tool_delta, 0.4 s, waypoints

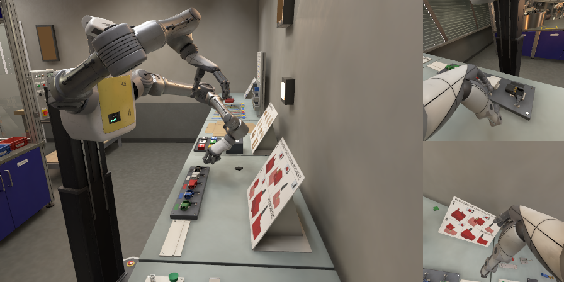R -11 141 1014, 0 100 0, 95 0 -32, 104, tips 9 -10 133, 25 112 135, 7 113 135, -11 113 131. L -19 543 1371, -28 91 32, 76 0 65, 21, tips 15 -25 122, 17 -77 123, 7 -47 80, -11 -43 71. Base. Camera 1475, -1 30 95, 100 3 0

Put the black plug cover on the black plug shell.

R499500500500500500500 L493575497532499430499t500500500i500500500m500500500r500500500 B500500500
